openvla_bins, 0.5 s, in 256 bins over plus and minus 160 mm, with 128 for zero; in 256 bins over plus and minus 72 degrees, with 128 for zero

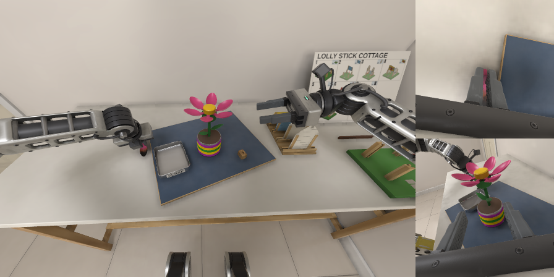R 158 -75 399, -96 11 27, 12 -70 70, 57. L -259 14 547, -17 28 95, 94 -25 24, 7. Base. Head 0 45. Camera 422, 0 -70 -71

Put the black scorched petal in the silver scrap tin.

128 128 128 128 128 128 132 132 111 108 128 128 128 14 128 128 128 128 128
